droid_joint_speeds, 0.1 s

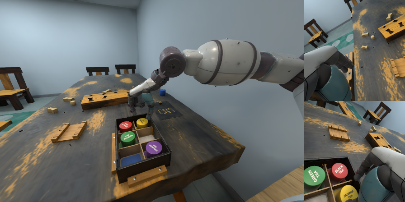R joints -7 110 58 130 95 -59 29, 594 -232 1085, 0 1 -100, 86 50 0, 32, tips 21 22 153, 22 94 155, 9 54 92. L joints 150 58 -74 111 87 -99 53, 649 250 1286, 0 0 -100, -100 0 0, 119, tips 21 14 152, 30 -130 154, 6 -130 154. Torso joints 340. Base. Head -34 24. Camera 240 -52 1324, 76 -51 -41, -56 -83 0

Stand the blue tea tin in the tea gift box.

[0.01, 0.00, 0.01, -0.06, 0.05, -0.02, -0.08, 0.71, 0.001, -0.028, 0.000, 0.000, 0.019, 0.000, 0.000, 0.000, 0.000, 0.00, 0.00, 0.00, 0.00, 0.00, 0.00, 0.00, 0.00, 0.000, 0.000, 0.000, 0.000, 0.000, 0.000, 0.000, 0.000, 0.000, 0.000, 0.000, 0.000, 0.00, 0.00, 0.00]
